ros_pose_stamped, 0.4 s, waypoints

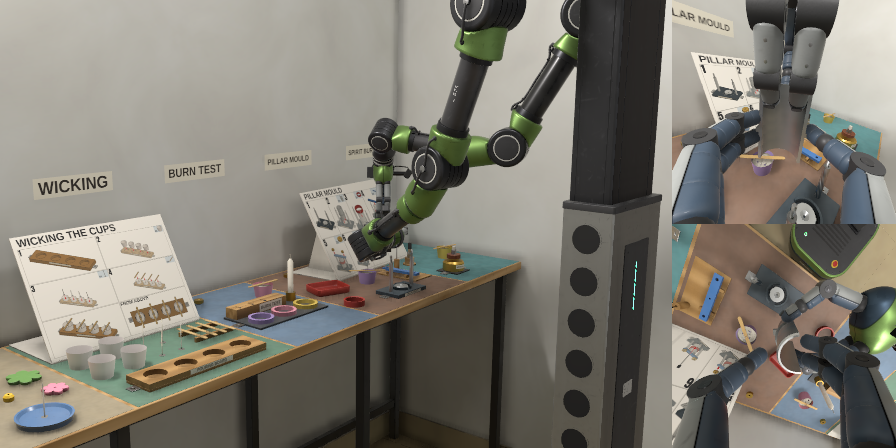R 593 -47 1038, -5 5 -100, -66 74 7, 36, tips 0 -27 145, 12 26 147, -12 26 147. L 578 -35 994, 72 -70 -1, -70 -72 1, 45, tips 0 30 145, 12 -31 147, -12 -31 146. Base. Camera -851 1658 1426, 68 -71 -19, -72 -69 0
right_pose: {position: {x: 0.5926, y: -0.0469, z: 1.0375}, orientation: {x: 0.356, y: -0.934, z: -0.032, w: 0.014}}
right_gripper: {position: 0.0361}
right_thumb: {thumb_x: 0.0000, thumb_y: -0.0271, thumb_z: 0.1454}
right_index: {index_x: 0.0115, index_y: 0.0261, index_z: 0.1467}
right_middle: {middle_x: -0.0115, middle_y: 0.0261, middle_z: 0.1467}
left_pose: {position: {x: 0.5776, y: -0.0349, z: 0.9938}, orientation: {x: 0.661, y: -0.264, z: 0.650, w: 0.267}}
left_gripper: {position: 0.0446}
left_thumb: {thumb_x: 0.0000, thumb_y: 0.0303, thumb_z: 0.1448}
left_index: {index_x: 0.0115, index_y: -0.0313, index_z: 0.1466}
left_middle: {middle_x: -0.0115, middle_y: -0.0315, middle_z: 0.1464}
base: {forward: 0.0000, left: 0.0000, turn_left: 0.000}

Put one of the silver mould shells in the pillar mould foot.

right_pose: {position: {x: 0.5925, y: -0.0467, z: 1.0356}, orientation: {x: 0.357, y: -0.934, z: -0.032, w: 0.013}}
right_gripper: {position: 0.0272}
right_thumb: {thumb_x: 0.0000, thumb_y: -0.0221, thumb_z: 0.1454}
right_index: {index_x: 0.0115, index_y: 0.0211, index_z: 0.1467}
right_middle: {middle_x: -0.0115, middle_y: 0.0211, middle_z: 0.1467}
left_pose: {position: {x: 0.5775, y: -0.0349, z: 0.9940}, orientation: {x: 0.661, y: -0.264, z: 0.650, w: 0.267}}
left_gripper: {position: 0.0299}
left_thumb: {thumb_x: 0.0000, thumb_y: 0.0152, thumb_z: 0.1413}
left_index: {index_x: 0.0115, index_y: -0.0182, index_z: 0.1436}
left_middle: {middle_x: -0.0115, middle_y: -0.0187, middle_z: 0.1436}
base: {forward: 0.0000, left: 0.0001, turn_left: 0.000}
